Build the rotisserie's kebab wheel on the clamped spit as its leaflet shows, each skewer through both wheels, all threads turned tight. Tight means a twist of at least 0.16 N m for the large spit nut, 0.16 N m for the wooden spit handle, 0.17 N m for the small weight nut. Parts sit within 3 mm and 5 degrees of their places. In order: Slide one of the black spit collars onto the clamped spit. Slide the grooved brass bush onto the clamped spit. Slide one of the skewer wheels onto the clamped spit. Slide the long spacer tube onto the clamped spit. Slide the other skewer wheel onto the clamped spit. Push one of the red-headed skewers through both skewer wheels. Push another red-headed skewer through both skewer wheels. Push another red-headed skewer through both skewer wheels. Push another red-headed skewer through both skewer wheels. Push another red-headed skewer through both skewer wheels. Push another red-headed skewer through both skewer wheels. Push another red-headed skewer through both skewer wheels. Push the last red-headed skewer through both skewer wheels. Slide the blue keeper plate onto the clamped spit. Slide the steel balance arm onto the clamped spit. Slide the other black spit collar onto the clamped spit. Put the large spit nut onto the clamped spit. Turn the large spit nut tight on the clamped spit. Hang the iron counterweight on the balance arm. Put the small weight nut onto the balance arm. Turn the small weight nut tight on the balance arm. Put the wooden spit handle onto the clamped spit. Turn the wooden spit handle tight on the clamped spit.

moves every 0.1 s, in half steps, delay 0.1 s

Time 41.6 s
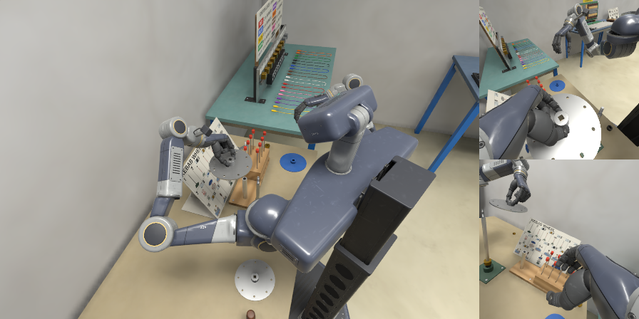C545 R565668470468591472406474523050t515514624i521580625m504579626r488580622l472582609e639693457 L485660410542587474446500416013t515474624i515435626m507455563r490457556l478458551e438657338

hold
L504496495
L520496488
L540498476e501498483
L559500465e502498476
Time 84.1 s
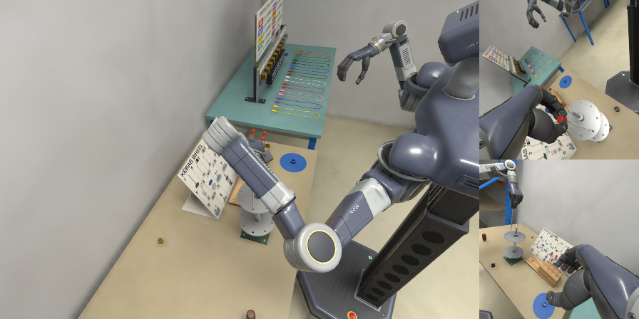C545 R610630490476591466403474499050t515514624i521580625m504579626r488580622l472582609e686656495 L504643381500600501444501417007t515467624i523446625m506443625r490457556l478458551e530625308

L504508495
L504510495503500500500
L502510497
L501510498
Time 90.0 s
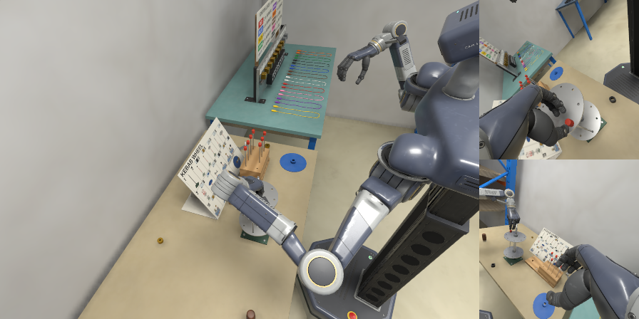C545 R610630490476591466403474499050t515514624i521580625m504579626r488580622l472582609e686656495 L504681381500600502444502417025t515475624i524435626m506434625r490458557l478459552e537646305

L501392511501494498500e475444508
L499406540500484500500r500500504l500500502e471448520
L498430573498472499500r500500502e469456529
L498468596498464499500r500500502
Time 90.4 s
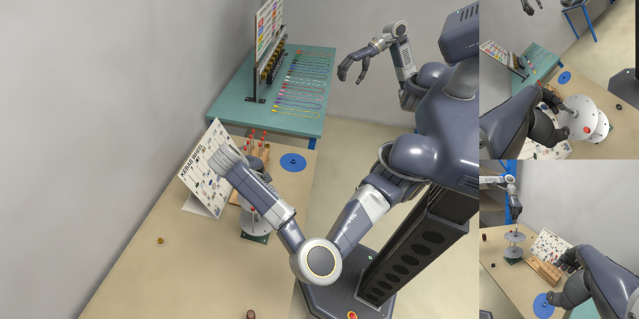C545 R610630490476591466403474499050t515514624i521580625m504579626r488580622l472582609e686656495 L504659385500600502449502414032t515476624i524430626m506430626r490459563l478460556e532634307

L498502608500458500500r500500502l500500502
L498526611500456500500
L498538608502454501500e477496545
L498544606502454501500l501501501
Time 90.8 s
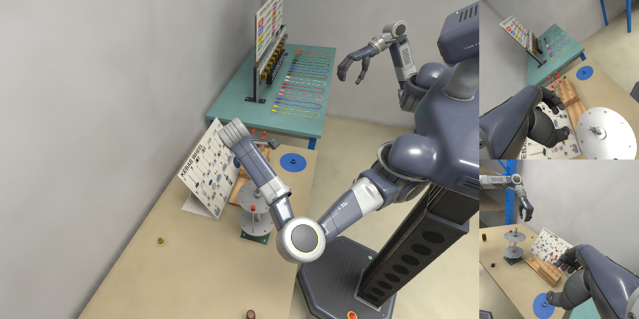C545 R610630490476591466403474499050t515514624i521580625m504579626r488580622l472582609e686656495 L503657408501600501477501403032t515476624i524430626m506430626r490459566l478460559e525631317

L498548606502456501500
L498552606502456501500
L496552604500456503500e477492577
L497552603500456503500e480490589
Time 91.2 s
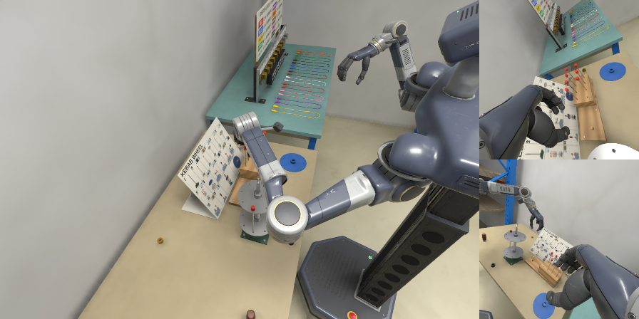C545 R610630490476591466403474499050t515514624i521580625m504579626r488580622l472582609e686656495 L502667431501600501510501401032t515476624i524430626m506430626r490459566l479461560e519630330

L497552603502456501500e485494598
L496552602502456501500
L497550597500458503500
L498546586500462503500
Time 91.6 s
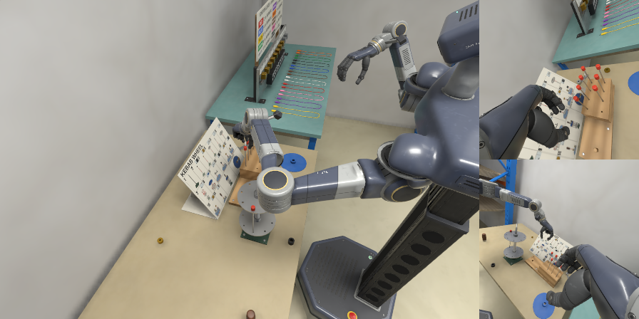C545 R610630490476591466403474499050t515514624i521580625m504579626r488580622l472582609e686656495 L501679455501600501542500409032t515476624i524430626m506430626r490459566l479461560e516628351

L498540570500468503500
L498530550499476502500
L498520532500484500500
L497510513
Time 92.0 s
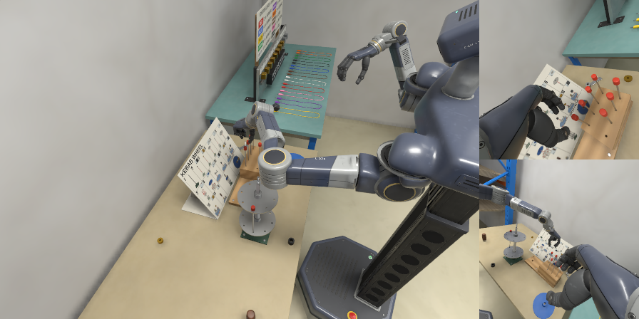C545 R610630490476591466403474499050t515514624i521580625m504579626r488580622l472582609e686656495 L501687471500600500563500422032t515476624i524430626m506430626r490459566l479461560e519631371

hold
hold
hold
hold
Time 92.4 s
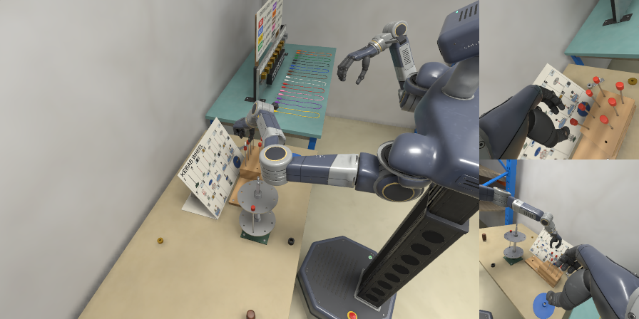C545 R610630490476591466403474499050t515514624i521580625m504579626r488580622l472582609e686656495 L501688473500600500565500424032t515476624i524430626m506430626r490459566l479461560e520631373

hold
hold
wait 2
L497520498t501497500i499502500m500502500e502502507
L496544499t501493499i499504499m500504499r500500498l500500498
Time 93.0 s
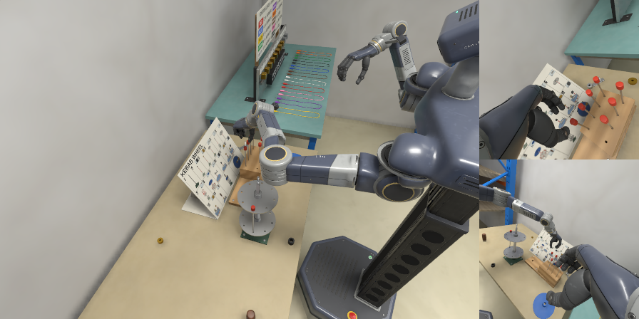C545 R610630490476591465403474499050t515514624i521580625m504579626r488580622l472582609e686656495 L501689473500600501565500424032t515476624i524430626m506430626r490459566l479461560e520631373

L497556500t500498500i500502500m500502500r500501500l500500499
L497554500499500502500t500502500i500499500m500499500l500500501
L498544499i500499500r500500501l500500501
L501532496m500499500
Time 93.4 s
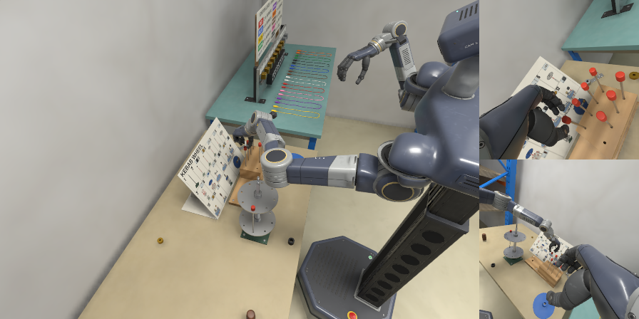C545 R610630490476591465403474499050t515514624i521580625m504579626r488580622l472582609e686656495 L500701474500600500565500424028t515474624i524431625m506432625r490460566l479461559e522636375

L501516496
hold
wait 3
L500496497
hold
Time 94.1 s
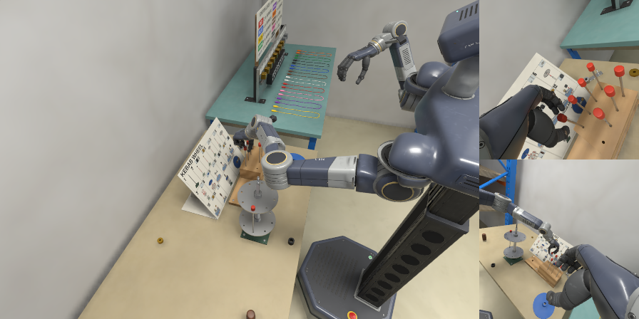C545 R610630490476591466403474499050t515514624i521580625m504579626r488580622l472582609e686656495 L500704474500600500565500424029t515475624i523432625m506431625r490460566l478461559e522639376

hold
hold
Lt500496500i500504500m500505500
hold
Lt500496500i500504500m500505500
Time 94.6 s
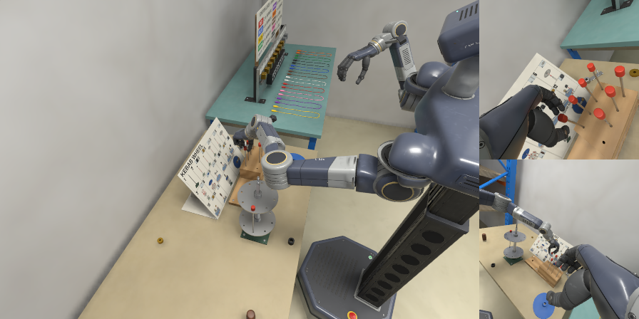C545 R610630490476591466403474499050t515514624i521580625m504579626r488580622l472582609e686656495 L500704474500600500565500424025t515474624i523434625m506433625r490460566l478461559e522638376

Lt500496500i500504500m500505500
Li500504500m500505500
Lt500497500i500504500m500505500
Lt500497500i500504500m500505500
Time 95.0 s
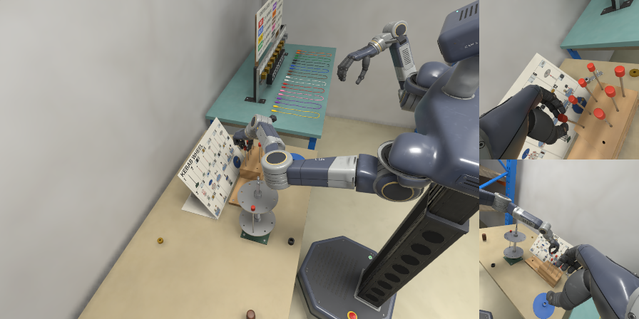C545 R610630490476591465403474499050t515514624i521580625m504579626r488580622l472582609e686656495 L500704474500600500565500424015t515469624i523439625m506440625r490460566l478461559e522638376

Lt500496500i500504500m500505500
Li500504500m500506500
Lt500498500i500501500m500502499
Lt500492498i499503499m499503498r500500498l500500499
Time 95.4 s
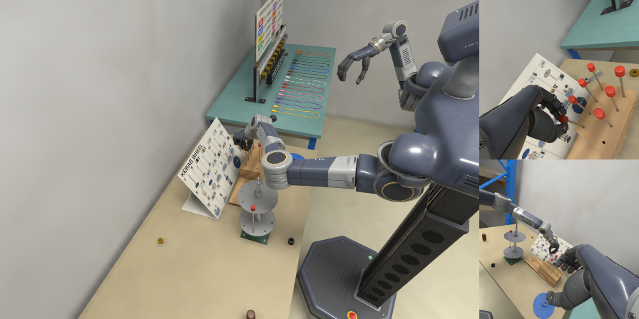C545 R610630490476591466403474499050t515514624i521580625m504579626r488580622l472582609e686656495 L500704474500600500565500424010t515468625i524442626m507444626r490460566l478461559e522638376

Lt501485495i499505498m499505496r500500497l501500497
L501490498t501484494i499506497m499507496r500500497
L501474498t501484495i499509497m500508497r500500497l501499497
L501448496r500500497e493470499
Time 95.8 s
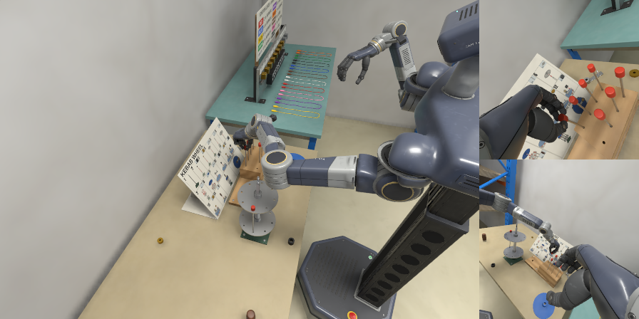C545 R610630490476591465403474499050t515514624i521580625m504579626r488580622l472582609e686656495 L500701474500600500565500424007t516465624i524441625m506445625r490460563l479461556e522637375

L501426496t501486496i498510497m500507498r500500497l501500498e491460498
L501408493t501485495r500500497l500500498e491456495
L500396487501502498500e490452490
L499398463500510500500m500505497r500499497l500500498e486452460
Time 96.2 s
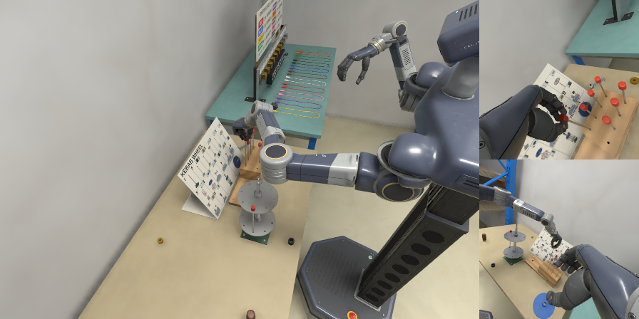C545 R610630490476591465403474499050t515514624i521580625m504579626r488580622l472582609e686656495 L500685473499600500565500424007t515466624i524442625m506446625r490460560l479460554e520630374

L498412429500520500500
L495426401501526498500l500499498
L495432388500530497500
Re500500500 L494436385498530499500r499499499e499486392
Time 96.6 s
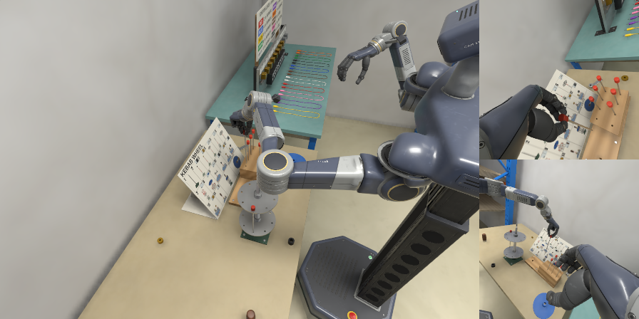C545 R610630490476591465403474499050t515514624i521580625m504579626r488580622l472582609e686656495 L499667457499600501552501415007t516466624i524442625m506446625r491459557l479460552e517623359

L495436388500530500500e508490397
L495436388498532499500r499499499l500499499e515496404
L495438388498532499500e519498415
L494440385500532497500e521502425
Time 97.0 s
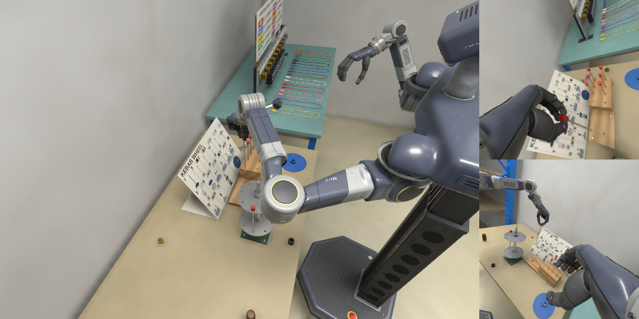C545 R610630490476591465403474499050t515514624i521580625m504579626r488580622l472582609e686656495 L497653433499600500531500405007t516466624i524442625m506446625r490458556l478459551e518620335

L493442384500532497500r500499500e526504429
L494452385501530498500e525508440
L495468391498528499500e524514447
L495484404498524499500e523510455
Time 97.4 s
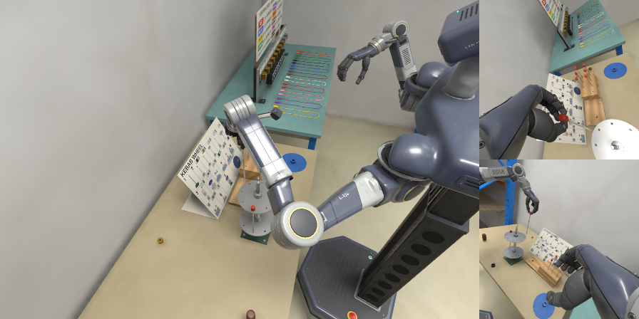C545 R610630490476591466403474499050t515514624i521580625m504579626r488580622l472582609e686656495 L496641409499600501509501400007t516466624i524442625m506446625r490458556l478458551e523621319

L496494425500518497500
L496498443500514497500
L498500455500512500500
L499500469500508500500
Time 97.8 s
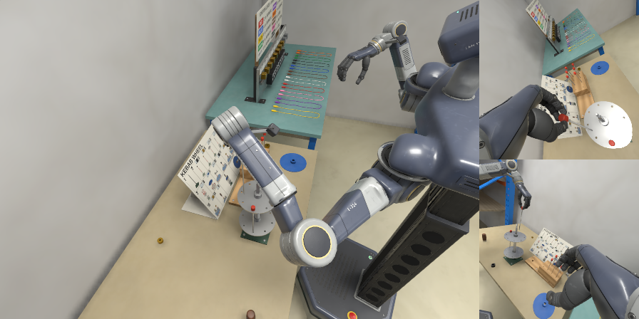C545 R610630490476591466403474499050t515514624i521580625m504579626r488580622l472582609e686656495 L495640393500600501495501400007t516466624i524442625m506446625r490457556l478458551e528624311

L501500486
hold
hold
hold
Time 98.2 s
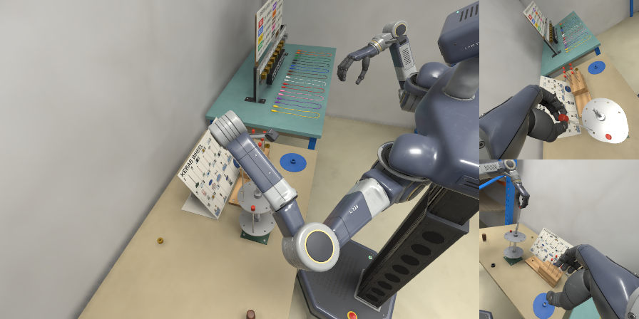C545 R610630490476591466403474499050t515514624i521580625m504579626r488580622l472582609e686656495 L495640390500600501493501400007t516466624i524442625m506446625r490457556l478458551e529625309

hold
hold
L503500500
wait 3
L502502497
L501506496
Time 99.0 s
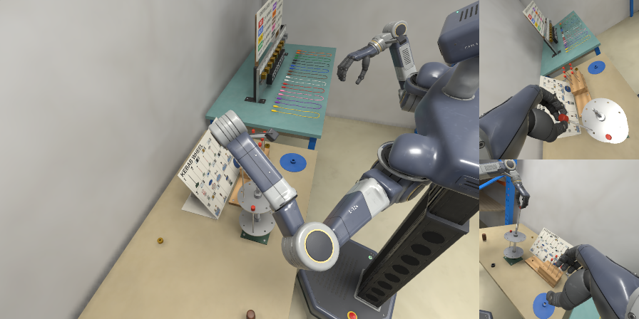C545 R610630490476591466403474499050t515514624i521580625m504579626r488580622l472582609e686656495 L495640391500600501493501400007t516466624i524442625m506446625r490457556l478458551e529625309

L501508493502500501500t502485495i497510496m500505498
L501508493
L499508494502500501500
L499508494502500501500
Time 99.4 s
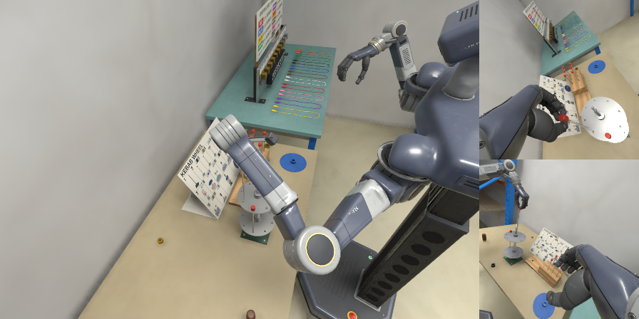C545 R610630490476591466403474499050t515514624i521580625m504579626r488580622l472582609e686656495 L494642390500600501493501400007t516466624i523442625m507446625r490457556l478458551e529627308

L501510493502500501500
L502510494502500501500
L501510496502500501500
L501510498
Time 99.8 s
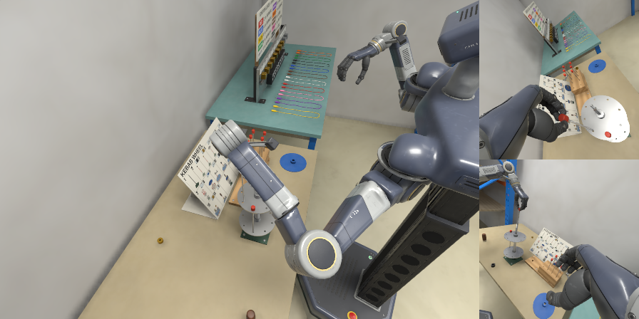C545 R610630490476591466403474499050t515514624i521580625m504579626r488580622l472582609e686656495 L494645389499600503493503400007t516466624i523442625m507446625r490457556l478458551e530629307

L501510498e502500497
L501510498
L503508500
L504510498
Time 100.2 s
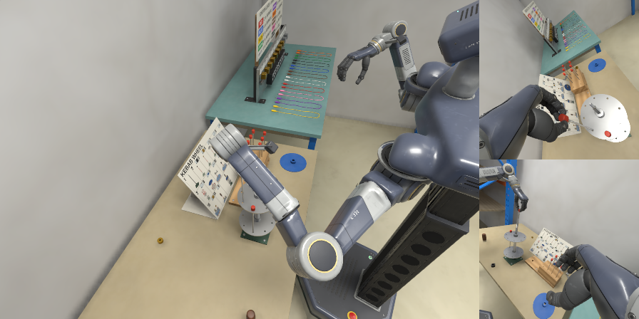C545 R610630490476591466403474499050t515514624i521580625m504579626r488580622l472582609e686656495 L494648389499600503493503400007t516466624i523442625m507446625r490457556l478458551e531630307

L502510497t500485495m499504498
L501510498
hold
hold
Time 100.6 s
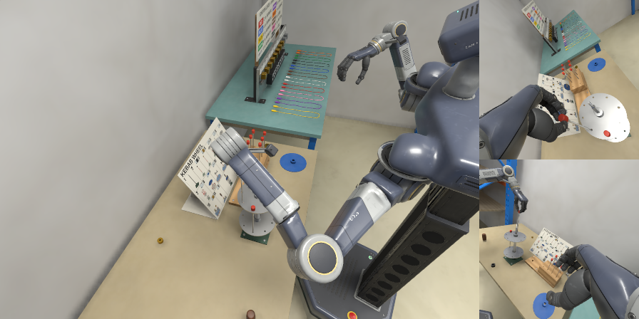C545 R610630490476591466403474499050t515514624i521580625m504579626r488580622l472582609e686656495 L494650389499600503493503400007t515466624i523442625m506446625r490457556l478458551e532631306

hold
hold
L503518500
L503538500
L501554498
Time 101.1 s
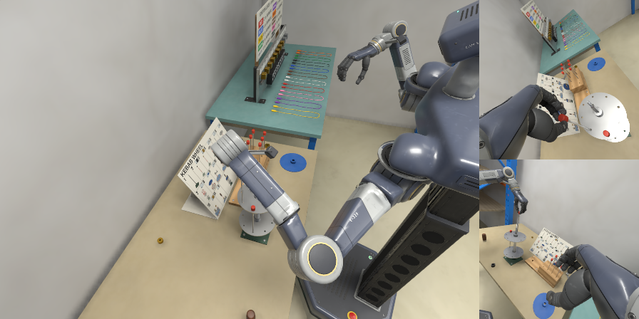C545 R610630490476591466403474499050t515514624i521580625m504579626r488580622l472582609e686656495 L494653389499600503493503400007t515466624i523442625m506446625r490457556l478458551e532633306

L502564497e513532493
L504570498
L503570500
L503568500
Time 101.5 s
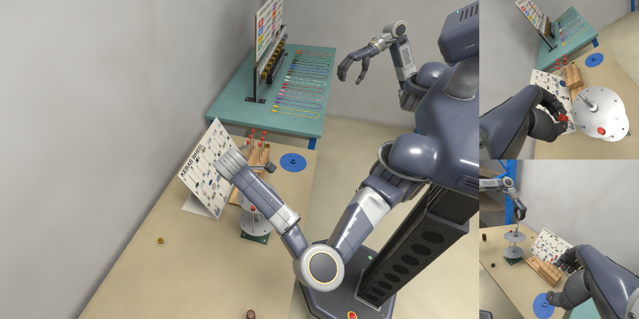C545 R610630490476591466403474499050t515514624i521580625m504579626r488580622l472582609e686656495 L494667389499600503493503400007t515466624i523442625m506446625r490457556l478458551e535640305

L501560498
L501544498e511522499
L501530498e507510498
L501514498
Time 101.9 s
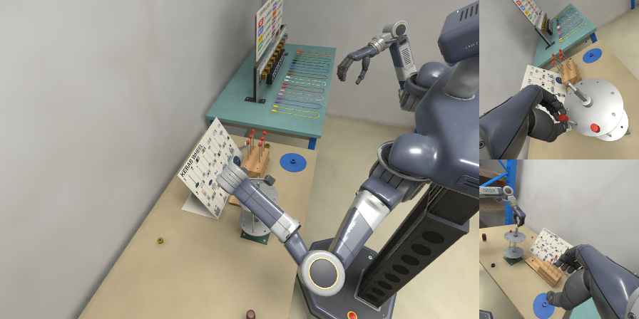C545 R610630490476591466403474499050t515514624i521580625m504579626r488580622l472582609e686655495 L494679389499600503493503400007t515466624i523442625m506446625r490457556l478458551e538648305

hold
L503498500
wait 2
L501504498
L501508498
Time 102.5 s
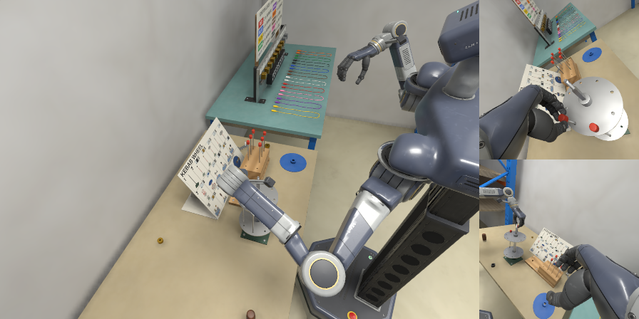C545 R610630490476591466403474499050t515514624i521580625m504579626r488580622l472582609e686656495 L494680389499600503493503400007t515466624i523442625m506446625r490457556l478458551e538649305

L501510498
L501510498
L501510498
L503510500
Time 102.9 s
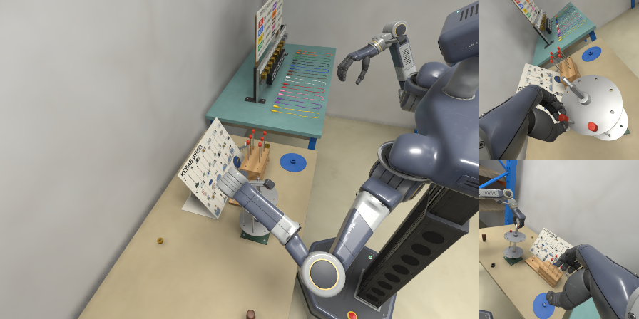C545 R610630490476591466403474499050t515514624i521580625m504579626r488580622l472582609e686656495 L494683389499600503493503400007t515466624i523442625m506446625r490457556l478458551e538650305

L503510500
L501510498t500485495i498511496m500503499
L501510498
L501510498
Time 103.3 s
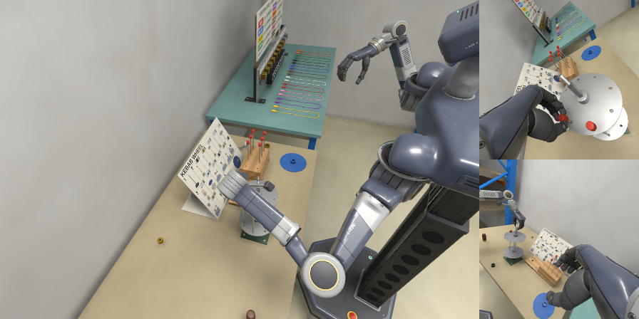C545 R610630490476591466403474499050t515514624i521580625m504579626r488580622l472582609e686656495 L494685389499600503493503400007t515465624i523442625m506446625r490457556l478458551e539651306

L501510498
L504510498
L504510498
L501510498
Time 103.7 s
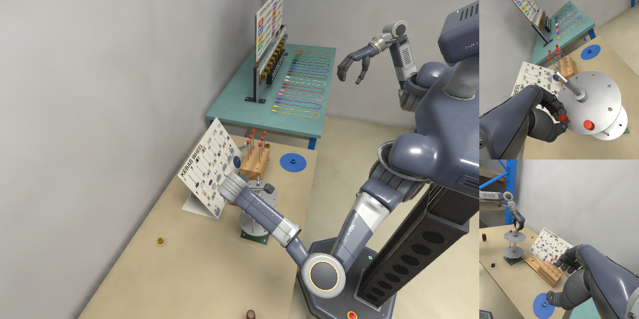C545 R610630490476591466403474499050t515514624i521580625m504579626r488580622l472582609e686656495 L494688389499600503493503400007t515465624i523442625m506445626r490457556l478458551e540653306

L501510498
L501508498
L501508498
L501510498
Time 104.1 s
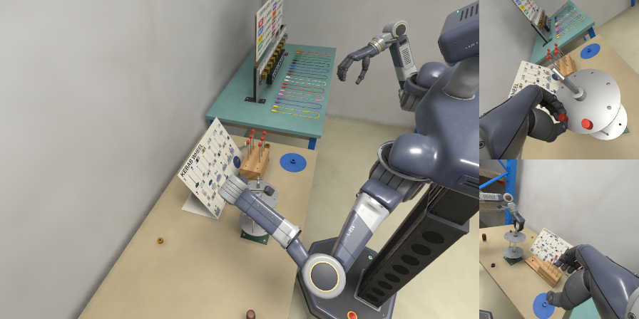C545 R610630490476591466403474499050t515514624i521580625m504579626r488580622l472582609e686656495 L494691389499600503493503400007t515465624i523442625m506445626r490457556l478458551e540654306

L503506500
hold
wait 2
L501498498t500493498i499506498m500502499
Lt501500500i500501500m500501500
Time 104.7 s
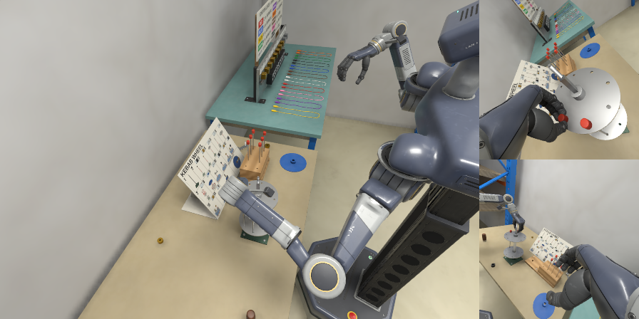C545 R610630490476591466403474499050t515514624i521580625m504579626r488580622l472582609e686656495 L494692389499600503493503400007t515465624i523442625m506445626r490457556l478458551e541655306

L501496498t500501500i500498500m500498500
L501492498t500502500i500497500m500497500e495488496
L503472500t499503500i500496500m500496500
L505452507t500507500i500493500m500489500r500501502l500501501
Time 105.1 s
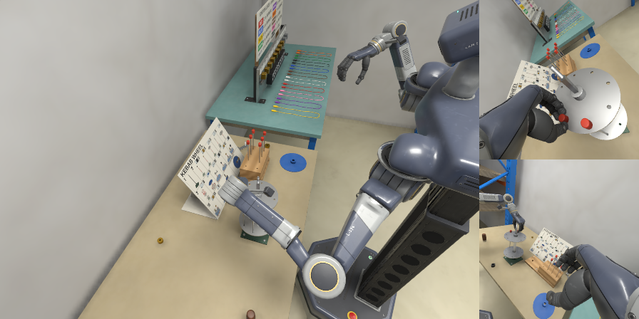C545 R610630490476591466403474499050t515514624i521580625m504579626r488580622l472582609e686656495 L494691389499600503493503400011t515468624i523439626m506444626r490457556l478458551e540654306

L513450538500498500500t500509500i500491500m500487500r500501504l501502505
L523460574500496500500t500506500l500501504
L529480602500490500500r500501506l501502504e457482548
L531496615499484502500l501501504e455482556
